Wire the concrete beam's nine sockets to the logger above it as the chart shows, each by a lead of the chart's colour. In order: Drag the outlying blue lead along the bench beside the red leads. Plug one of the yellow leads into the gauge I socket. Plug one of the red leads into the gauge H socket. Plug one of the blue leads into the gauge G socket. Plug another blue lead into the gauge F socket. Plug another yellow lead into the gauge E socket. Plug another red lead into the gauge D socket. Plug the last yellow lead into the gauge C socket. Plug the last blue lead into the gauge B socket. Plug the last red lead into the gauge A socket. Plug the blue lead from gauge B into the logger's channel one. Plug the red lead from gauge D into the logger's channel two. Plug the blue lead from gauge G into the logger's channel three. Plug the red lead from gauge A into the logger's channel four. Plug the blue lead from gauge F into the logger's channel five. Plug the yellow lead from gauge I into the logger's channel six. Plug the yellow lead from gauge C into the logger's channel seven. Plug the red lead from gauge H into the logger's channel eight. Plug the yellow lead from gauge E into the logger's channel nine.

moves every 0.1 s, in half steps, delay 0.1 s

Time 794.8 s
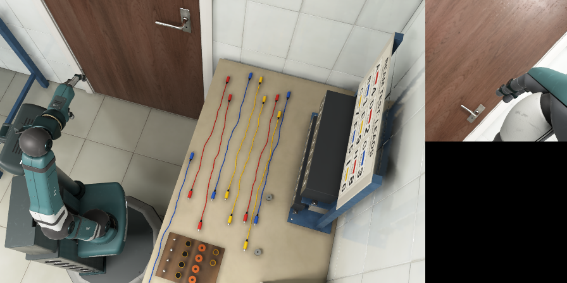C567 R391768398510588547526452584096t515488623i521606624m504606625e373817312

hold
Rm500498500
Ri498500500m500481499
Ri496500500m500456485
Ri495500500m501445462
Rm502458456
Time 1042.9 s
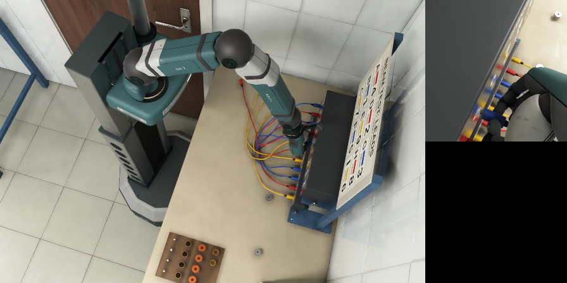C567 R581844392555570545478564427001t517535605i518557608m506545563e509716404

R515496500
R517496498
R519498497
hold
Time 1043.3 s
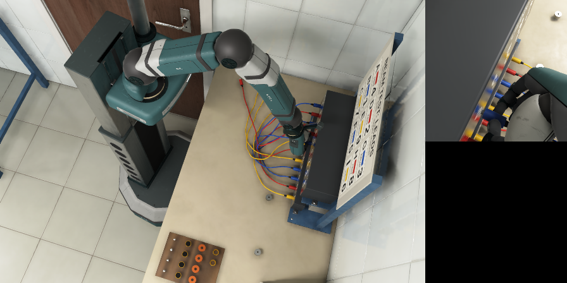C567 R581844392555570545478564427001t517535605i518558608m506545563e509717404

hold
hold
hold
R504498499t503510496i502488493
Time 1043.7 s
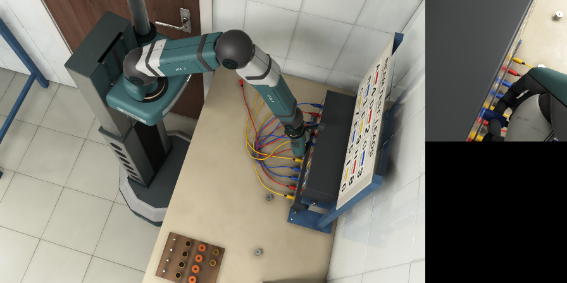C567 R582844391555570545478564427001t517535605i518558608m506545563e509717404

R498498499t501503499i501496498
Rt500499500i500501500
R496498499
R481492493500502500500t500498499i500502499
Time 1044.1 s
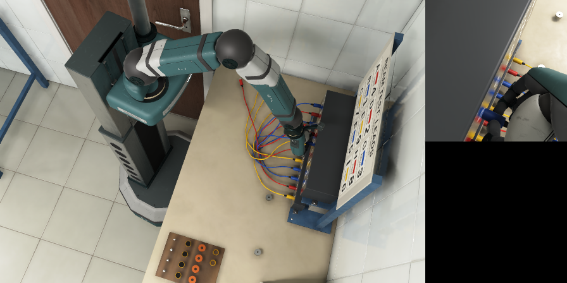C567 R582844391556570545478564427002t517534606i518559608m506545563e509716404

R462484486t500496499i500503499
R436484497497498495500t500493499i499509499m500499505
R415492516494490492500t500494501i499507500m500498507
R400506541488480491500m500498507
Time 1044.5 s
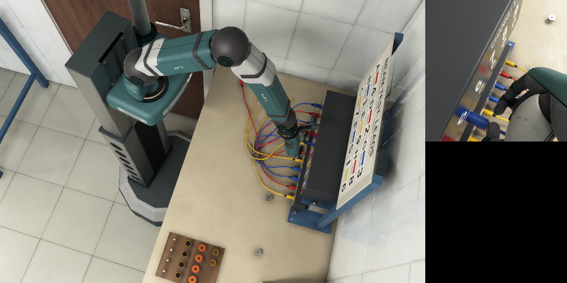C567 R575841390557570544479564426008t517530605i518563607m506544564e505712403

R396518561487470488500m500500506
R401528575483464485500m500501505
R410532581482458483500
R425540587480454482500
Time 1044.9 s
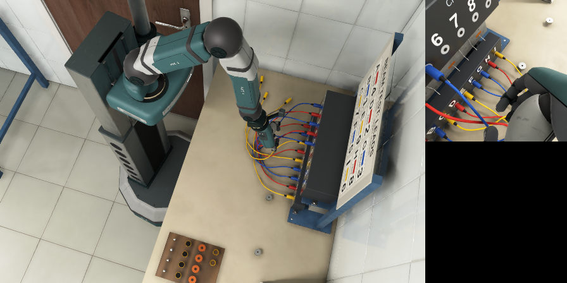C567 R553844402554569548500557418014t517526606i517567607m506543572e502708406

R443546594480450482500
R472552596480448482500
R499556595481450480500
R526562594481450480500
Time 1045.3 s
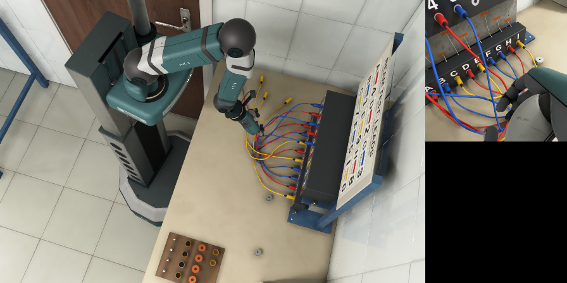C567 R540854420544571555537541417014t517526606i517568607m506544574e513719414

R550564590479450478500
R570566587480454476500
R579566584481458478500
R581568576483464479500
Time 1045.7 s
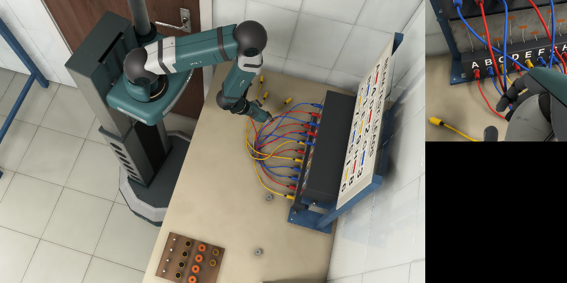C567 R549868439535574558570520431014t517526606i517568607m506544574e522738428

R579568569484470481500
R568566554490478485500
R556560538492486490500
R540546519
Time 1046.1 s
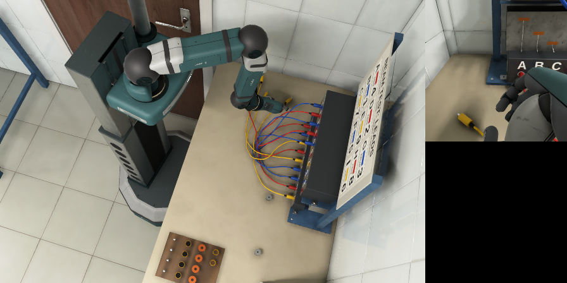C567 R564882454532576556585503448014t517526606i517568607m506544574e525756437

R528534505
R515518500
hold
hold
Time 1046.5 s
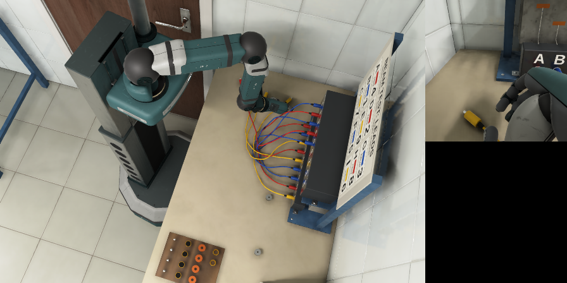C567 R570890456532576556587500450014t517526606i517568607m506544574e525764438

hold
hold
R512504509500498500500
R523510521500496500500
R530518529498494499500
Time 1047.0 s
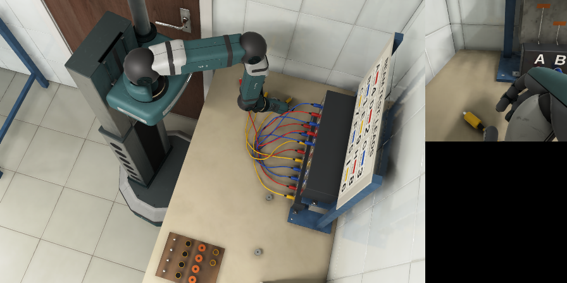C567 R571891457532576556587500451014t517526606i517568607m506544574e525764439

R531524529498494499500
R525530521
R513534512500498500500t501505500i501495500
R505528505
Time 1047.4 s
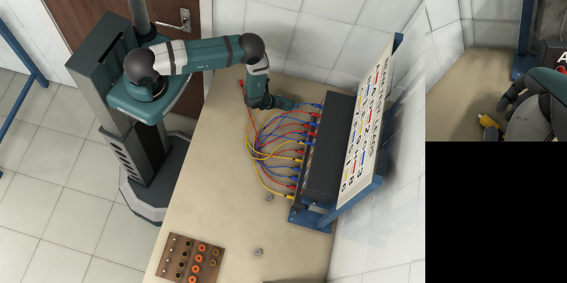C567 R577896463530577557589500454014t517526606i517568607m506544574e524770441

R501520502t500504500i500495500
R500510500i500495500
Rt500501500i501495500
R501502498t500502500i501495500
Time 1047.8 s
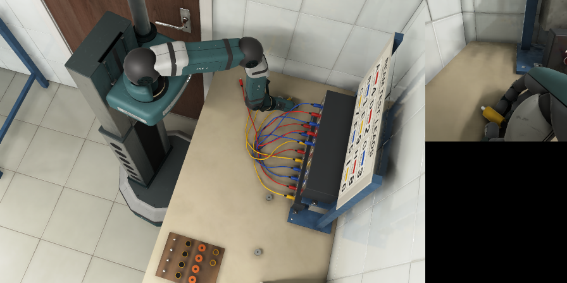C567 R578900464530577557589500454006t518531606i518562608m506544574e524775442

Rt500501499i500498499
Rt500507497i501493496m500500498
Rt501513493i502488492m500500497
Rt501513494m500500497
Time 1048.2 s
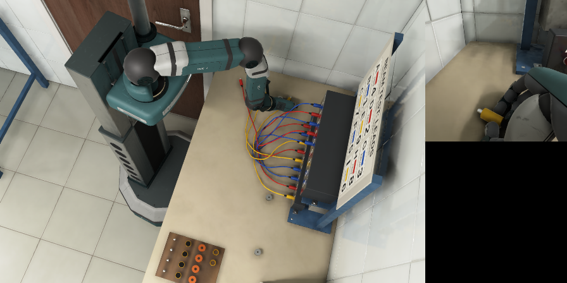C567 R578900464530577557589500454004t518532606i518559607m506544574e524775442

Rt501512495i502489494m500500497
Rt501512495i502487493m500500497
Rt501509497i502489495m500500497
Rt501511496i501488493m500500497
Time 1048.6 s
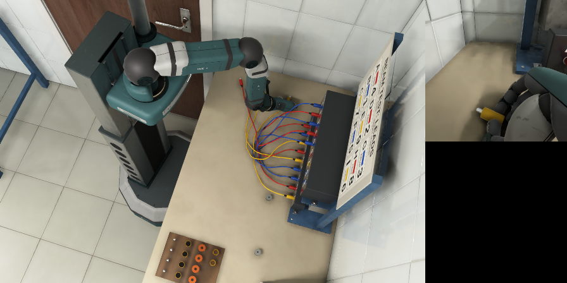C567 R578900463530577557589500454001t518535604i520558607m507544569e524775442

Rt502509496i498489493m500500497
Rt502510495m500500497
Rt503512494i503487492m500500497
R491496504t502514493i503485491
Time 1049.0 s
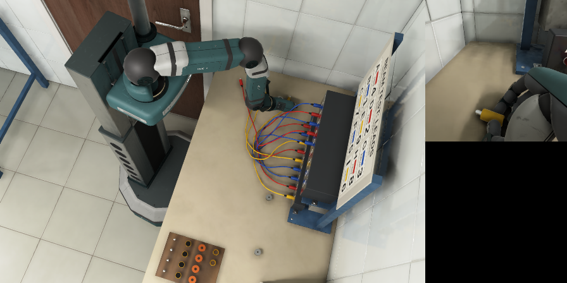C567 R578900463530577557589500454001t517535605i518558608m507544566e524775442

R477488508500498500500m500501498
R463476513500496500500t502512494i503486491
R446464514500494500500t502508497i502490494m500501498
R434448505503500503500t502505498i501492496
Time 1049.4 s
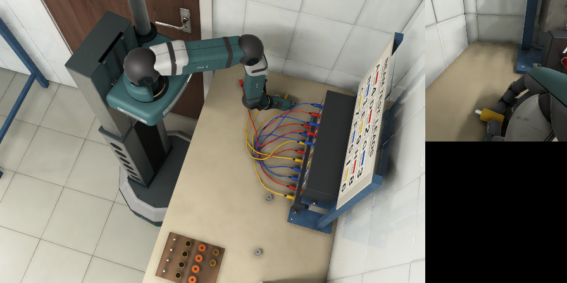C567 R574898465529577557590500456001t517535605i519558608m507545563e524772443

R427430486508508508500t502507497i501491494
R429416462512518516500t502509496i501489493
R438410440516526519500t502511495i502488492m500500501
R450410424517534521500t502513494i503486491
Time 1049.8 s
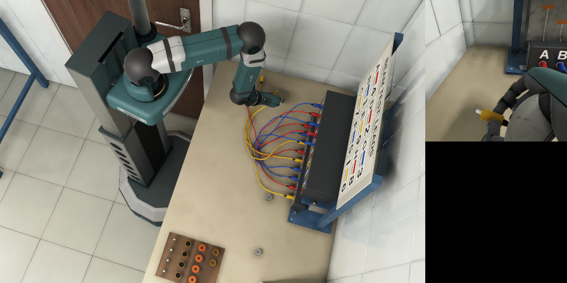C567 R559884461527576560587507451002t518535605i518558608m507545562e523756443

R460414417519540522500t502514493i503485490
R467420414519544522500
R474426414519544522500t503516492i503483489
R480430414519546522500
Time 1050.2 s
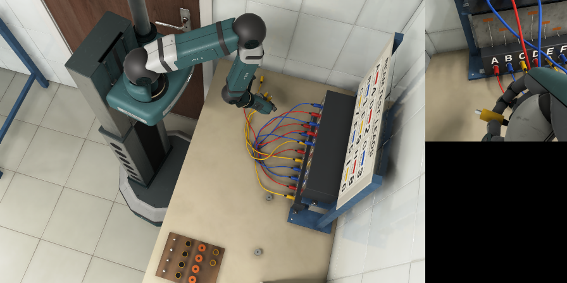C567 R550865444533572561568527432002t517535605i519557608m507545563e520734432

R484434413518546519500
R491438411518548517500
R498442408518548517500
R507446405516548517500
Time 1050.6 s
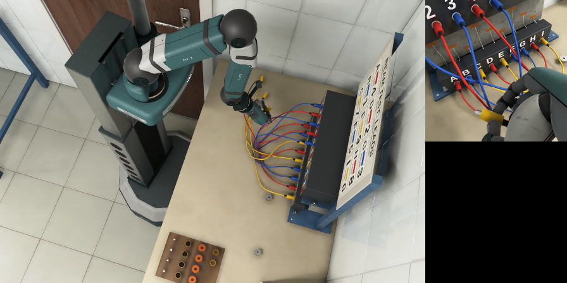C567 R547851427544569558537545419001t517535605i519557608m507545563e511716419

R519452399516548517500
R535460393517548515500
R549470389515546512500
R559484396513540512500
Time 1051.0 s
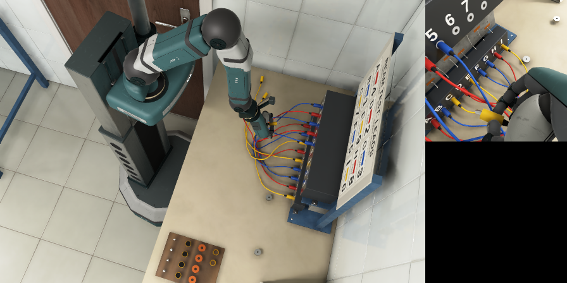C567 R551841407555568549502558418001t517535605i519557608m507545563e500704410

R564498410510532509500
R563512430507522506500
R556522453503512503500
R545524471
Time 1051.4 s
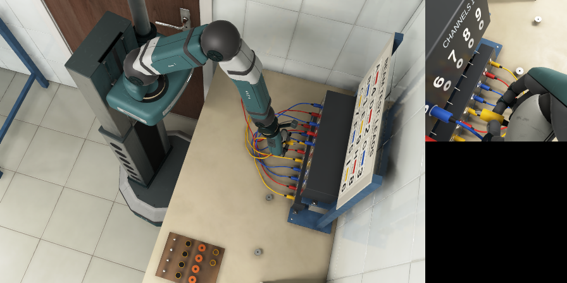C567 R565840388561568541479563426001t517535605i519557608m507545563e501707402

R534520482
R520512489t504514493i503485490
R507506496500500500500t503510496i502488493m500500499
Rt503506498i502492495
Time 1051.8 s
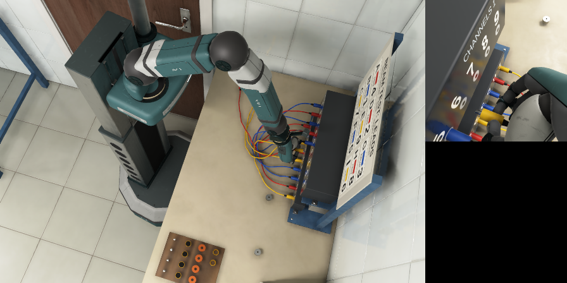C567 R573844384561568540478564426001t517535605i519557608m507545563e505713400

Ri502492495
hold
Rm500500501
hold
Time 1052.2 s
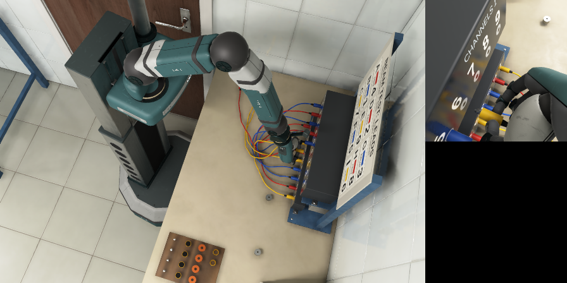C567 R573844384561568540477564426002t519534606i519557608m507545562e505714400

hold
R505498495499498502500
R510496492498496501500
R512498493
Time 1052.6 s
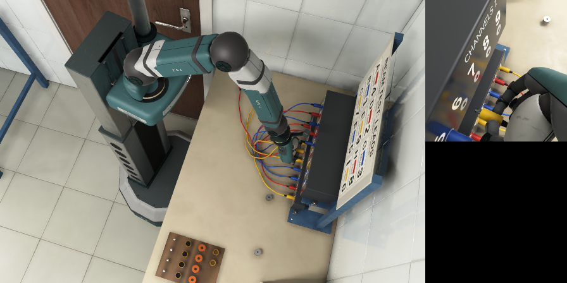C567 R573844384561568540478564426002t519534606i519557608m507545563e506714400

R511500497500498500500
R511500497
R511500497
R509500496
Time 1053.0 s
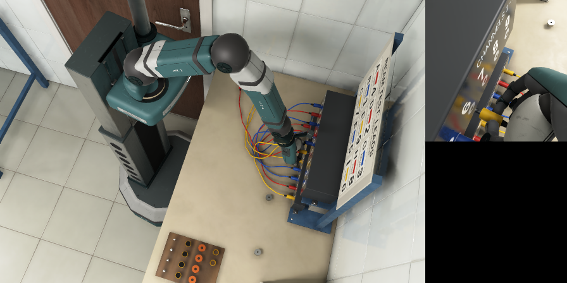C567 R576844383560569541479563425002t519534606i519557608m507545563e506715400

R509498496
R511498497
R514498495t502509497i501490494
R513498497t502511496i501488493
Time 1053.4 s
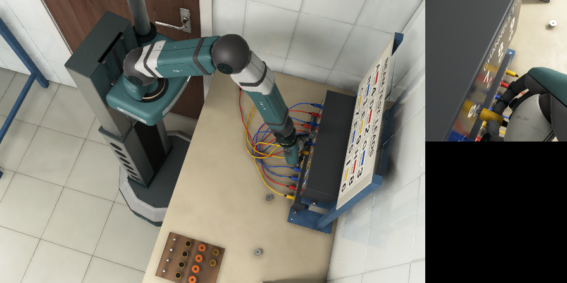C567 R577844382560569541479563425002t518534606i519557608m507545563e507715399

Rt503512495i503487492
Rt503514493i503486491
Rt504515492i504484490
Rt504516492i504484489
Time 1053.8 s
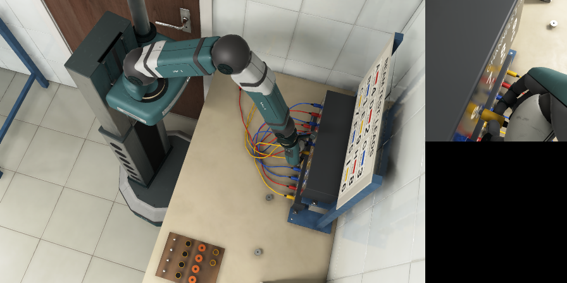C567 R578844382560569541478563425002t518535606i518557608m507545563e507716399

hold
R511498497
R516498496
R518498496
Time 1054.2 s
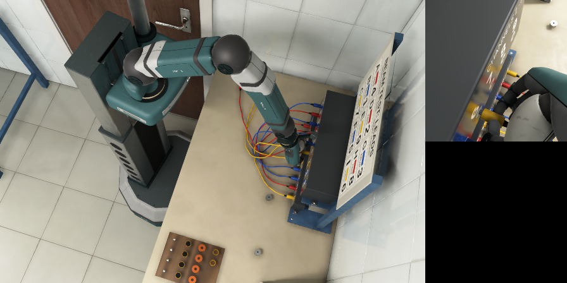C567 R578844382560569541478563425001t518535606i518557608m507545563e507716399

R519496497
hold
hold
hold
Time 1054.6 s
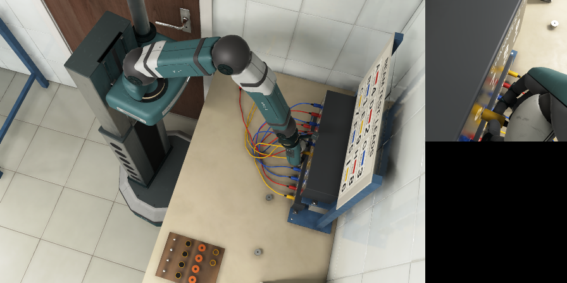C567 R579844382560569541478563426001t518535605i518557608m507545563e507716399

hold
R504498499t502509497i502490495
R498498499t500501500i500499500
R498498499t500498500i500502500
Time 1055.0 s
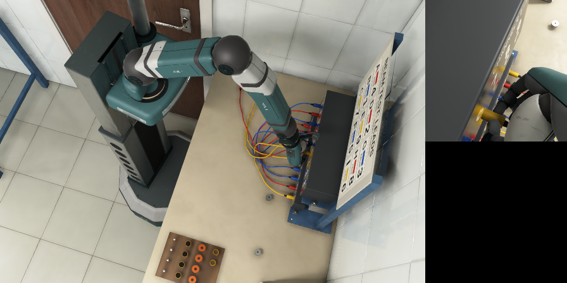C567 R579844382560569541478563426001t518535606i518557608m507545563e507716399

R496498499t500499499i500500499
R483488495500502500500t500498501i500501499
R467474493t500496501i500503499
R442464509497496497500t500493501i499508500m500499505
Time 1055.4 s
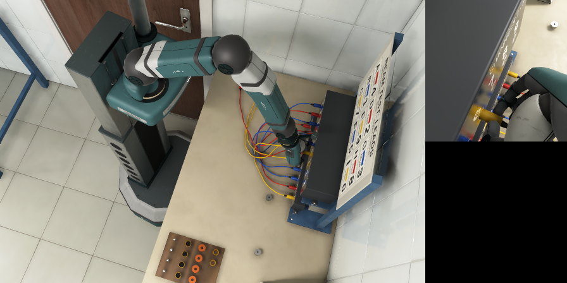C567 R578843381560569540478563425004t518533606i518559608m507545563e506715399

R423460531493486496500t500495501m500499506
R414464557488476492500t499497499m500500506
R412474580486466492500t500500499m500500506
R422498597482458491500m500499505
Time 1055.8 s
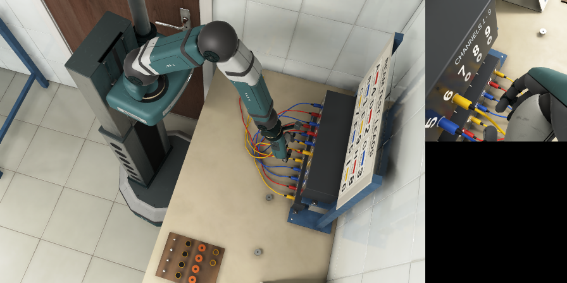C567 R563835387559569542487559421014t517527607i517567608m507544568e497704402

R436522605480452488500m500499504
R455544606479448486500
R467558605479448486500
R477566601479448486500
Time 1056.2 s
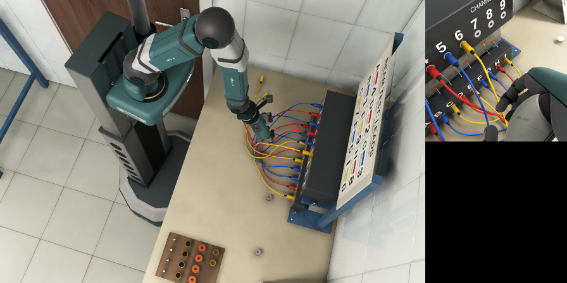C567 R548838408549571550521547414013t517527606i517567608m507543574e498703410

R483570599479448484500
R488576598479448484500
R492582599478448482500
R494586600479448480500
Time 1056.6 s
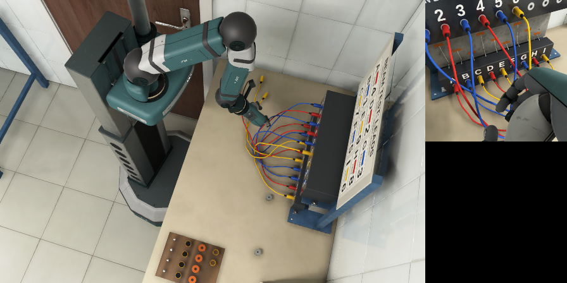C567 R543853428536575555557529423013t517527606i517567608m507543574e513720420

R496590598481450480500
R499592597482454483500
R502590592486458484500
R508582577489468487500
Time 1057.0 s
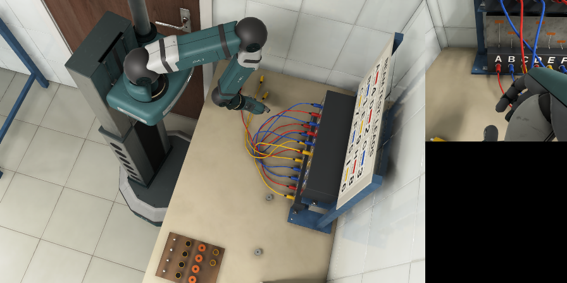C567 R542872448526579555584509447013t517527606i517567608m507543574e523744436

R513572558494478492500
R519554538497488495500
R517538521
R512520509
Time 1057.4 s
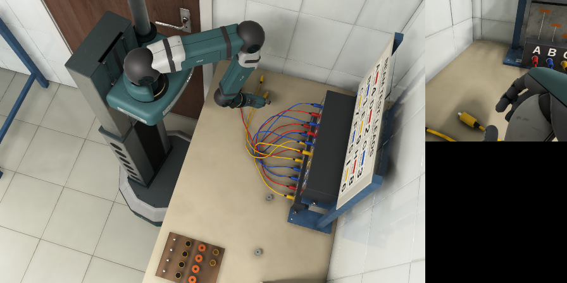C567 R544887461522581554593500462013t517527606i517567608m507543574e523760446

R504506501500500500500
hold
hold
R511506511500498500500
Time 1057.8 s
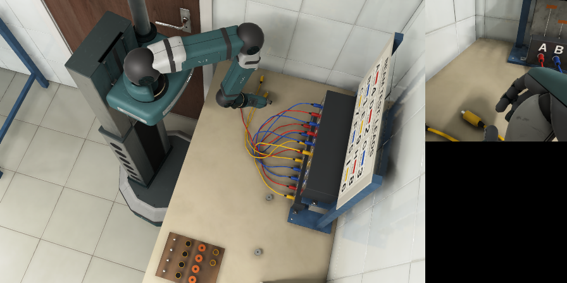C567 R546890462522581555593500463013t517527606i517567608m507543574e523763446

R521512522500496500500
R527520530499496502500
R529526531499496502500
R521532522500496500500
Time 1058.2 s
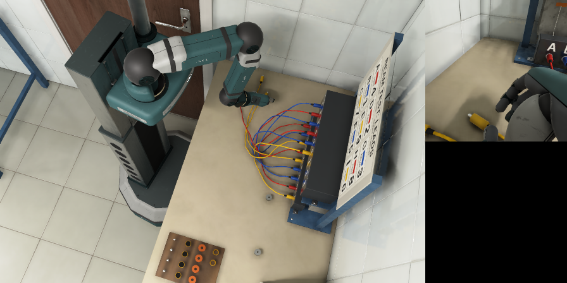C567 R549892466520581555594500465013t517527606i517567608m507543574e522764448

R511534511t500505501i501495500
R505528505
R502520501t500504500i500495500
R501512498i500495500
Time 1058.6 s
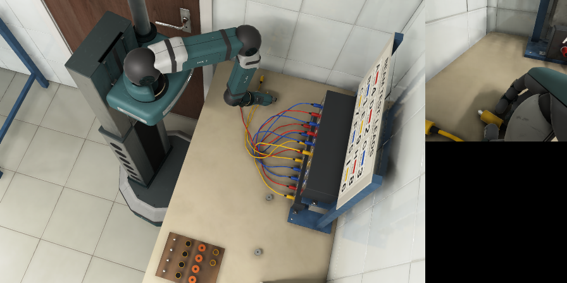C567 R553899469519581556594500467008t517531607i518564608m507543574e522771450

Rt500501500i500495500
Rt500502500i501495500
R500502500t499502500i500499500
Rt500506497i501494497m500500499
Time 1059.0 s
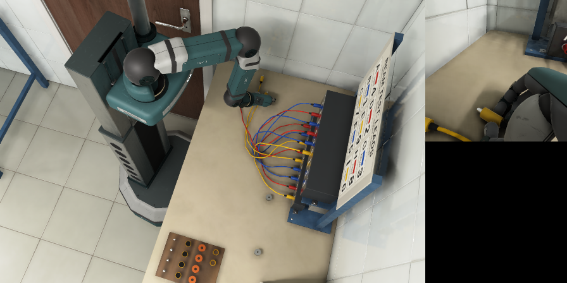C567 R553900469519581555594500467005t518531607i518559608m507543574e522772450

Rt500513493i502488493m500500497
Rt501517490i503484490
Ri503484490m500500497
Rt502515493m500500497
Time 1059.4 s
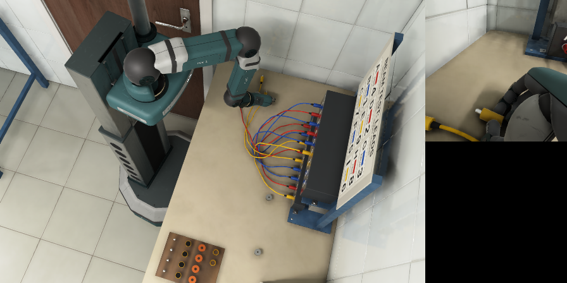C567 R553900469519581555594500467001t518534605i518557607m507544571e522772450

R500500500m500500497
Rm500500497
R498492501t501516492i502483490m500500497
R496476501
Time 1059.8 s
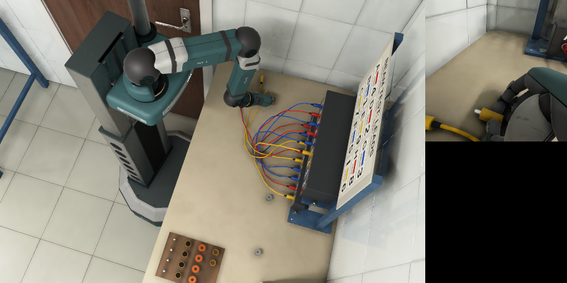C567 R553900469519581555594500467001t518535605i520558608m507544568e522772450

R489458495t502513494i502486492m500500497
R481440485503506505500t501509496i501489494m500500497
R476426467506512508500t502508497i502490495
R469416446507520512500t502510495i503489493m500501498
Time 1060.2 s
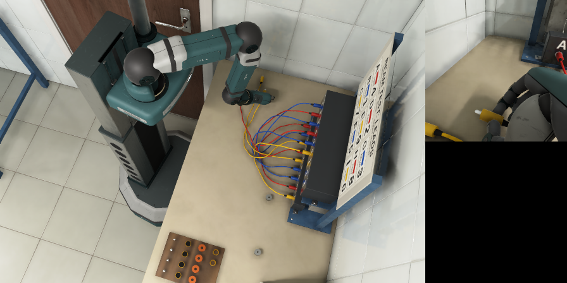C567 R550892468519581556594502465001t517535606i518557608m507544564e522763449

R466412428510528515500t502512494i503487492
R464410418514536518500t502513493i501486491
R464414410516542519500t502515492i500484490m500501500
R467420406515544521500t503516491i503483489
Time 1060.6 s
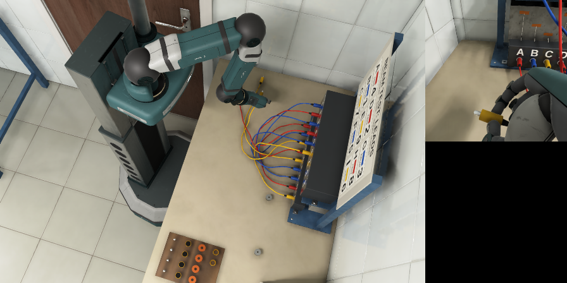C567 R543873454522579557584514448001t517535606i519557609m507545562e522743440

R476426406515546521500
R484434407516548519500
R492440407516548517500
R503446405516548517500
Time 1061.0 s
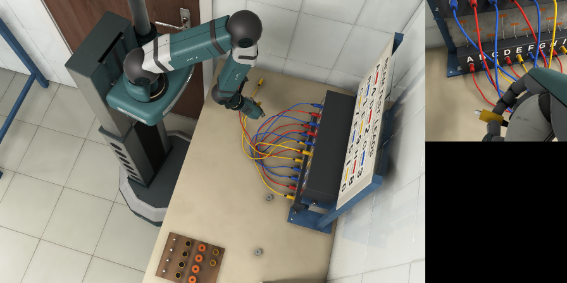C567 R538857434531575558559532426001t517535606i519557609m507545563e515723425

R512452402514548516500
R519456399515548514500
R529460394515550514500
R541464389517550515500
